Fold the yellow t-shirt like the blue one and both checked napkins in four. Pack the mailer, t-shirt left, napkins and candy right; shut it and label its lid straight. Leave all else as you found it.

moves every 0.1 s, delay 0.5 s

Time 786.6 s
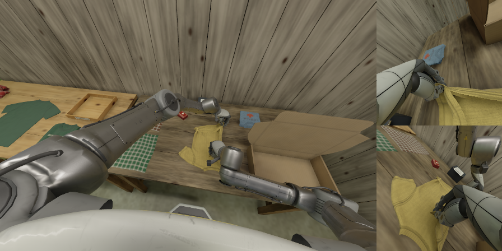C552 R533667325500600499487501599000t519553630i527562636m505558634r488554632e614622257 L557672386500600500405500467000t519446630i529440635m507443634r489446631e474579331 E509552

R492508500500502500500t503527484 L495502499t503474484
R492507500t503527484 L495502499t503474484
R494505500500501500500t503527484 L496502499t503474484
Rt503527484 Lt503474484
Rt503527484 Lt503474484
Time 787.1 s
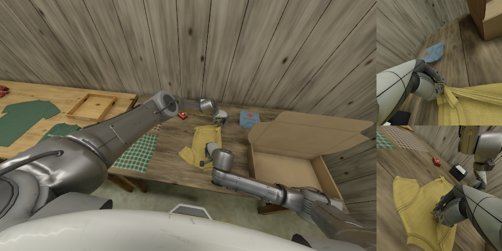C552 R528673327500600500492500600000t519553630i527562636m505558634r488554632e607627258 L554675386500600500405500467000t519446630i529440635m507443634r489446631e472581331 E509552

Rt503527484 Lt503474484
Rt503527484 Lt503474484
Rt503527484 Lt503474484
R501498499t503527484 L499498498t503474484
R507492498501499500500t503527484 L502496498501499499500t503474484
